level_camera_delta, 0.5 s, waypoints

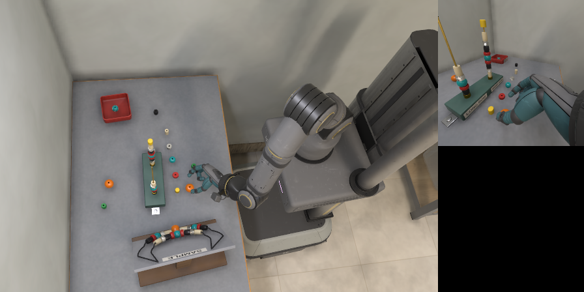R 50 1142 406, -66 74 -15, -22 0 97, 24, tips 13 14 105, 13 64 106, 6 37 62. Base. Camera 1959, 10 90 42, 99 -11 0

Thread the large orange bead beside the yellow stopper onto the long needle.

R498543500500500500501t500500500i500500500m500500500 B500500500
